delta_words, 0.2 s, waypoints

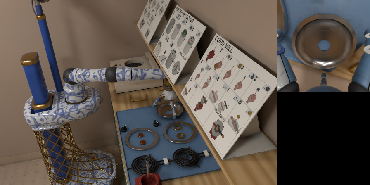R 118 1001 1436, 0 100 1, -19 -1 98, 142, tips 0 -104 131, 92 53 132, -92 53 132. Base. Camera 1034, -4 52 86, 100 8 0

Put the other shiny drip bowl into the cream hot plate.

R down 3 tipaway 0t500505504i497499501m504498502 B500500500
